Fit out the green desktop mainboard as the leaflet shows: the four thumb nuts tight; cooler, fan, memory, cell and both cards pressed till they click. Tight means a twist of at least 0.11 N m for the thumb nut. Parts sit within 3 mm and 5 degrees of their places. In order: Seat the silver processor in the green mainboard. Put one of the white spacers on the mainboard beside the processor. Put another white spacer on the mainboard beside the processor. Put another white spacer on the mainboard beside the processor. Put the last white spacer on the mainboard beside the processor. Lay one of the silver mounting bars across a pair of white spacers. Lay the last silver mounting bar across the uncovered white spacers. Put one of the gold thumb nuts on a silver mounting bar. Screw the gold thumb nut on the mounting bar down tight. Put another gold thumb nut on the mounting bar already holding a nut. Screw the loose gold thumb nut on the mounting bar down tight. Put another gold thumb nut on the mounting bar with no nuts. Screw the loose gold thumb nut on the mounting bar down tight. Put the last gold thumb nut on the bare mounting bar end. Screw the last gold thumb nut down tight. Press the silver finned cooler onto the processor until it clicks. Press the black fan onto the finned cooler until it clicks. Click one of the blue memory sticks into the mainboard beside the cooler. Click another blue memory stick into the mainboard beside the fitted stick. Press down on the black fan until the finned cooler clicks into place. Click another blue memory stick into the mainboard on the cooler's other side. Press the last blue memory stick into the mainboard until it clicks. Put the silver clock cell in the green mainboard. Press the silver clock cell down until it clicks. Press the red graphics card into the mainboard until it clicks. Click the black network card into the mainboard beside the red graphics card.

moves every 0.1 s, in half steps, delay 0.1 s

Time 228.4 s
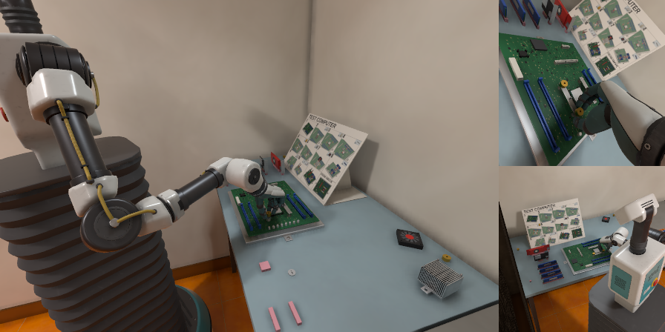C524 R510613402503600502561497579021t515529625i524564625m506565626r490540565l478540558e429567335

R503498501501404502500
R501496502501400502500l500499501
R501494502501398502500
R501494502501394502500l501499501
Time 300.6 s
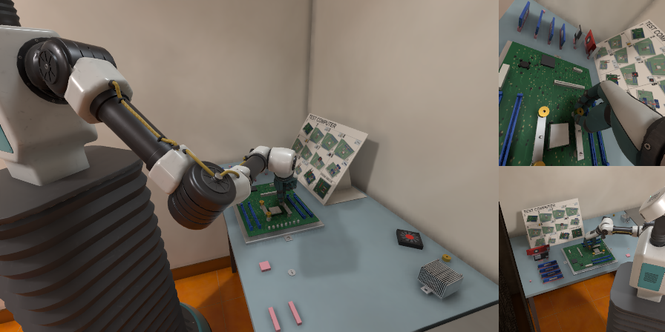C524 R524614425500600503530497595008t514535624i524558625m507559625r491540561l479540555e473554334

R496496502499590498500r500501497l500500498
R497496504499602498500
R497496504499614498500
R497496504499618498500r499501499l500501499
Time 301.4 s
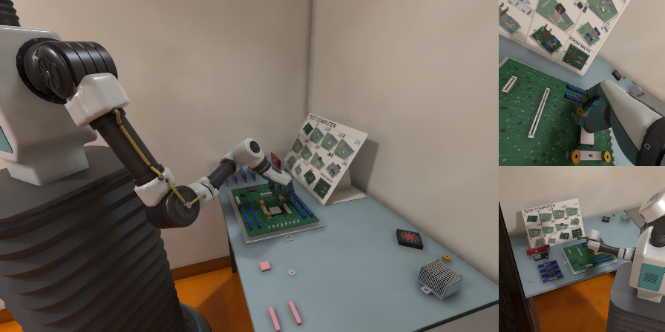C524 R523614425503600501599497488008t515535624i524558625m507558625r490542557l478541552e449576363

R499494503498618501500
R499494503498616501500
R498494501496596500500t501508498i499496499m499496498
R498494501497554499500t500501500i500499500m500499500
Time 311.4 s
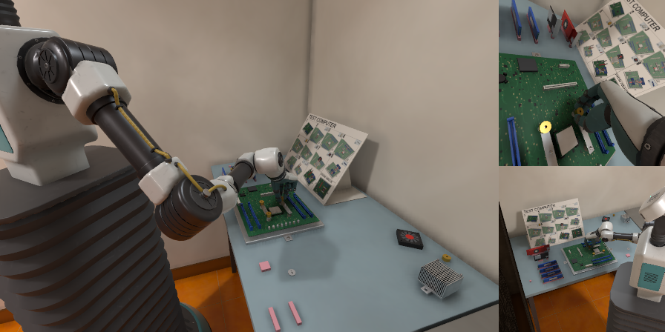C524 R523614425502600503561497579008t515536624i524558626m506558625r491540558l479540553e467559335

R497496504499612498500
R497494504499616498500i498491497r499501499l500501499
R499494503497618499500
R499494503498618501500
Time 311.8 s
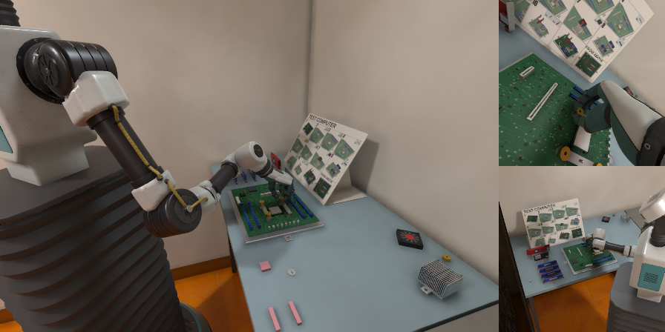C524 R523614425503600502599497516008t515535624i525558626m506558625r490541557l479541551e453573351

R499496503498616501500r500502499
R499494503497616499500
R499494503496616500500
R499494503496618502500
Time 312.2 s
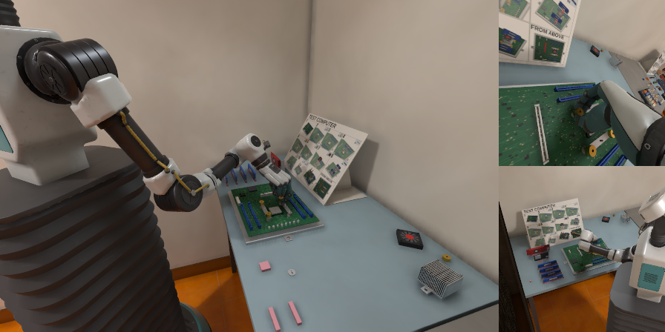C524 R523614426503600499582497443008t515535624i524557625m506557625r490543556l478542551e449575376

R498494501498598501500t502508498i499495499m500497499
R498494501498552501500t500501500i500499500m500499500
R497494499498496501500t500498500i500502500m500502500
R497496499499440503500t501496500i500504500m500504500
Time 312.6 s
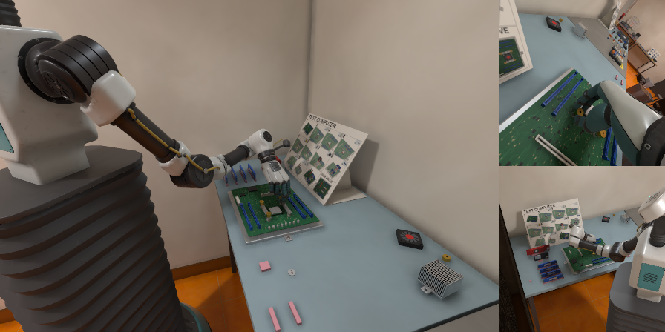C524 R524614426502600497542496409010t514533624i525558626m506558625r490543556l478542551e455568393

R495496498501402502500t501495500i500507500m500505500r500499502l500499501
R495496498500386500500i499506500m500505500r500498504l500499504
R496496497500384500500t500499500i499503500m501503500r500497505l500499503
R496498497500384500500r500499506l501499505
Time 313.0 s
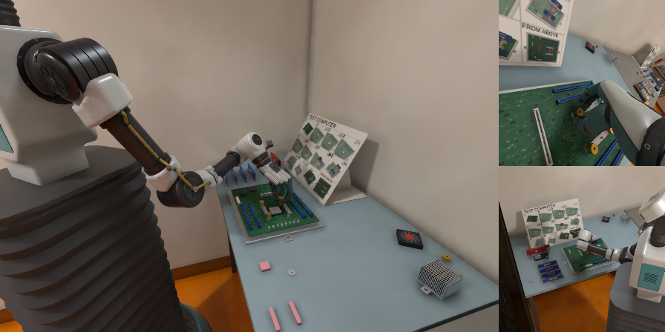C524 R523614426503600498588497452021t515529624i524565626m506564625r490541559l478541553e450574379

R499498498502384499500l500500503
R497498499502384499500r500500504l500500503
R497498499502384499500
R497498499501384502500r500500502l500500501
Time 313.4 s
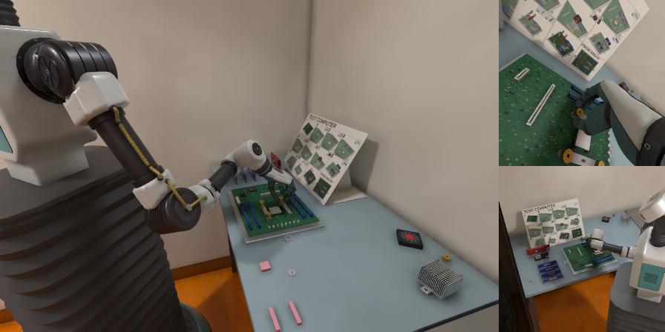C524 R523614425504600500596496528021t515529624i524565626m507565625r490540565l478540557e452574354

R497496499501388502500r500500501l500500501
R500496500501402502500
R500496500503410501500
R502498499501418502500l501499501
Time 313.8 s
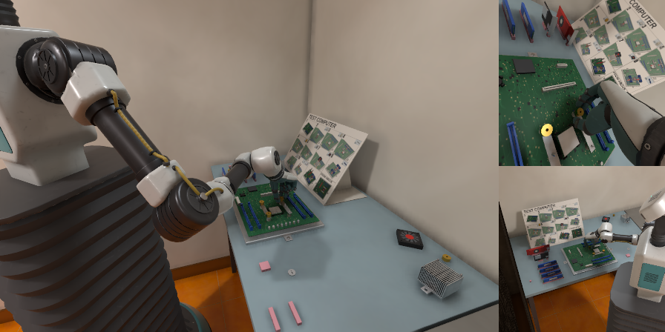C524 R523614425503600502554497584021t515529624i524565626m507565625r490540566l478540558e466561336

R502498499501422502500
R503498501501422502500
R501496502501422502500
R501494502499418503500
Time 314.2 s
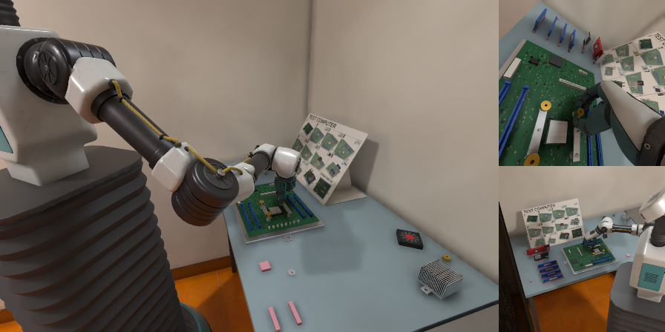C524 R523614425501600503503497600021t515529624i524565626m507565625r490540566l479539559e476552336

R501496502499416503500
R501496502499408503500
R498496501499400503500
R495494503502420504500t500499500
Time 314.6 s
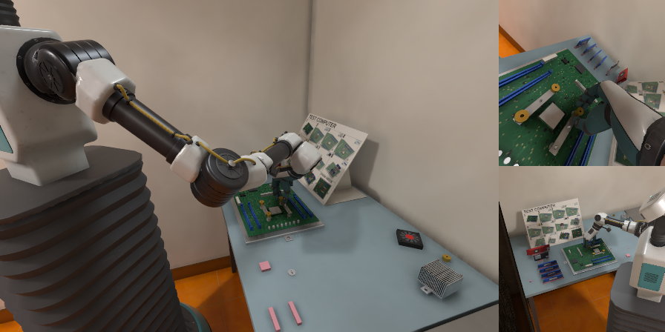C524 R524614425500600503448498585020t515530624i524565626m507565625r490540566l479539559e481552350

R493494503500458504500
hold
hold
R496494497500500500500
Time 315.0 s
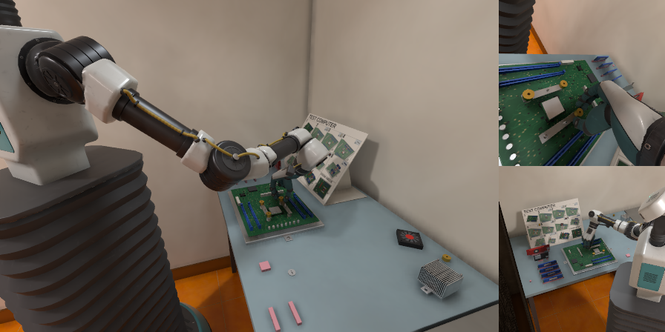C524 R524614426497600502427496568021t515529624i524565626m507565625r490540566l479539559e482553365

Rt500505500i500494500m500495500
hold
R498496501500504500500i500493500m500495500
R497496499500506500500t500499500i500493500m500495500
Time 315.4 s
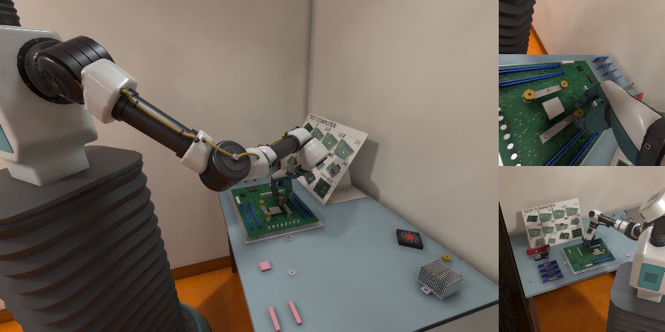C524 R524614425497600502427496568013t515532625i524560626m507561625r490540566l479539559e482553365

R497498499500518500500t500499500i500498499m500494500
R498498496499554498500t500505499i499496498m500498499
R500498496499586498500t501512497i499495498m499497498r500500498l500500498
R497496495500596500500t502517494i498492497m499495496r500500497
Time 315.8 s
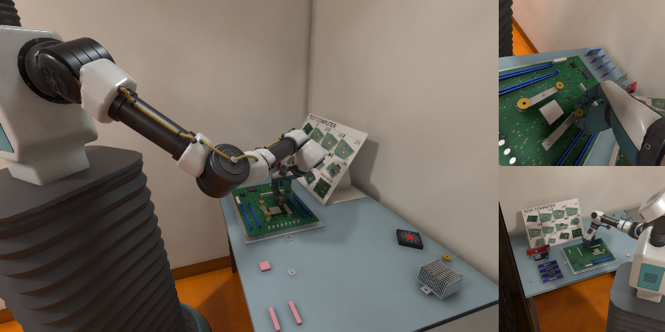C524 R524614426498600502445497583011t515532624i524558626m507559626r490540566l479539559e481553358

R496496497502590499500t502515495i498490497m499492496l501500497
R496496500502584499500r500500497
R496496502502580499500t503512496i497490496r500500497l501501498
R496496502502578499500r500500497l500500498
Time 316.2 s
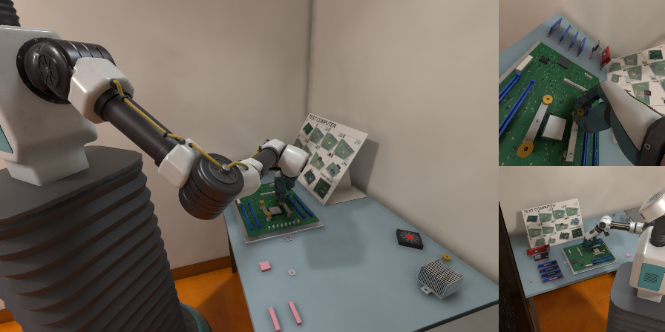C524 R524614425500600503500497600008t514535623i525557626m506559625r490540562l479539556e478551339

R496496502502580499500r500500497l500500498
R496496502500582500500
R496496502500584500500r500501497l500501498
R498496501499594498500
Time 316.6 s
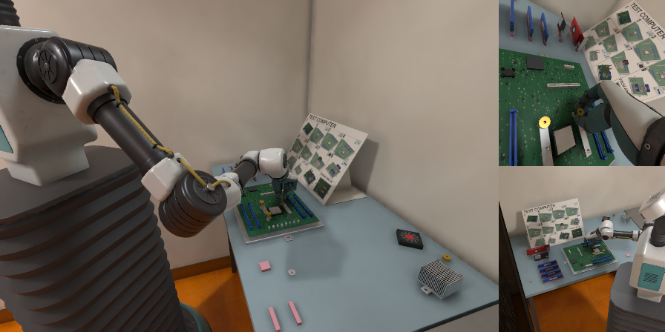C524 R523614425501600503552497586008t514535624i524557626m506558625r491540559l479540554e470557334

R498496501499606498500
R498496501499614498500r499501499l500501499
R498496501497616499500
R498496501497616499500
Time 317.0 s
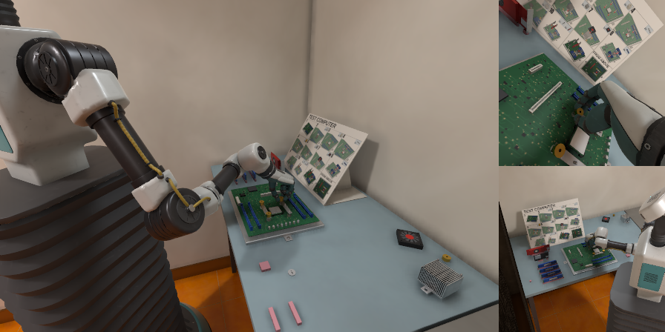C524 R523614425503600502595497532008t515535624i524558626m506558625r490541557l478541552e456571346

R498494501497616499500r500501499l500501499
R498494501497616499500
R498494501498616501500
R498494501498616501500
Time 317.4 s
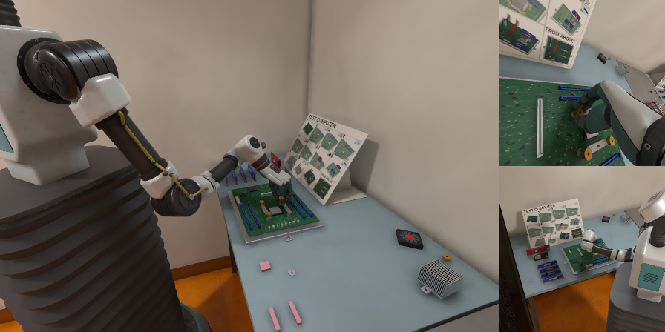C524 R523614426503600499589497455008t515534624i524557626m506558625r490542556l478542551e449576371

R498494501498616501500m500494497r500501500
R497494499497588499500t501506499i499496499m500497499
R497494499t500499500i500501500m500501500r500499500
R496496497500482500500t500498500i500503500m500502500r500499500
